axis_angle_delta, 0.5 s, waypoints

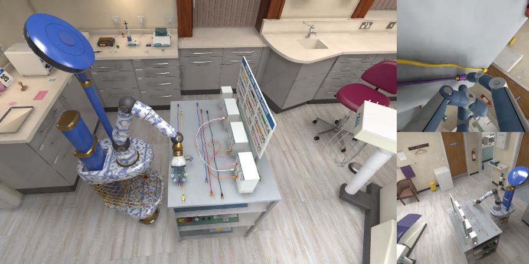R 433 -263 921, 1 -71 -70, 2 -70 71, 26, tips 0 29 101, 15 9 146, -15 9 147. Base. Camera 489 -797 1968, 6 65 -75, 100 -7 2

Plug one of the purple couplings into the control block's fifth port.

position: 0.0 -0.1 -1.7; rotation: 0.47 -0.81 0.35 0.1; thumb: 0.0 0.0 0.0; index: 0.3 -0.5 0.1; middle: -0.2 -0.5 0.0
base: 0.0 0.0 0.0
